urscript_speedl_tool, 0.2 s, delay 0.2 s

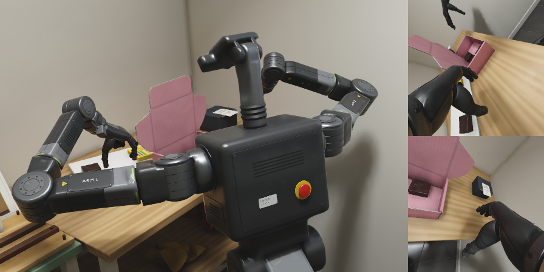R 138 557 1563, 0 100 0, -43 0 90, 96, tips 15 -12 123, 21 106 124, 4 106 125, -13 107 122, -28 104 102. L -306 583 1330, -10 98 15, -82 0 -57, 76, tips 15 -1 124, 24 -92 126, 6 -92 126, -10 -40 66, -21 -39 60. Base. Camera 701, -3 37 93, 100 8 0

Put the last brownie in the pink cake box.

speedl(in_tool([0.000, 0.000, 0.000, 0.00, 0.00, 0.00]), a=5) # right
rq_move(0) # right
set_thumb([0.000, 0.000, 0.000]) # right
set_index([0.000, 0.000, 0.000]) # right
set_middle([0.000, 0.000, 0.000]) # right
set_ring([0.000, 0.000, 0.000]) # right
set_little([0.000, 0.000, 0.000]) # right
speedl(in_tool([-0.216, 0.079, 0.077, 0.02, 0.08, 0.17]), a=5) # left
rq_move(52) # left
set_thumb([0.000, 0.000, 0.000]) # left
set_index([0.000, 0.000, 0.000]) # left
set_middle([0.000, 0.000, 0.000]) # left
set_ring([0.000, 0.000, 0.000]) # left
set_little([0.000, 0.000, 0.000]) # left
set_base([0.000, 0.000, 0.00])
